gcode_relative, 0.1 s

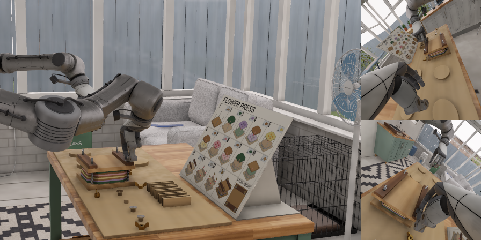R 706 -44 88, 0 3 -100, -2 100 3, 3, tips 17 37 122, 19 65 124, 7 48 73, -11 45 65. L 657 317 121, 0 0 -100, -51 86 0, 34, tips 14 -26 134, 25 -75 135, 6 -76 135, -11 -76 131. Base. Camera 274 -1629 526, 34 92 -19, 94 -34 3

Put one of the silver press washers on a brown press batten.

T1 G91 G1 X0.0 Y0.0 Z0.0 A0.0 B0.0 C0.0 S4.0
T1 M100 (thumb) 0.0 -1.0 0.0
T1 M100 (index) 0.0 1.0 0.0
T2 G91 G1 X0.0 Y0.0 Z0.0 A0.0 B0.0 C0.0 S33.8
